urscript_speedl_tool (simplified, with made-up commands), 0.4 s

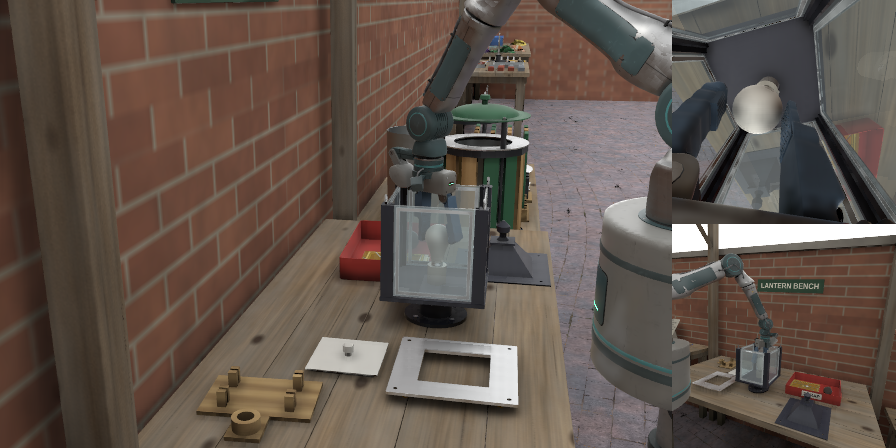R 194 498 1566, 0 100 0, -74 0 67, 66. Base. Camera 684, 0 29 96, 100 1 0

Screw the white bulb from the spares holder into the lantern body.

speedl(in_tool([0.058, -0.029, 0.000, -0.01, -0.02, -2.20]), a=5)
rq_move(68)
set_base([0.000, 0.000, 0.000])
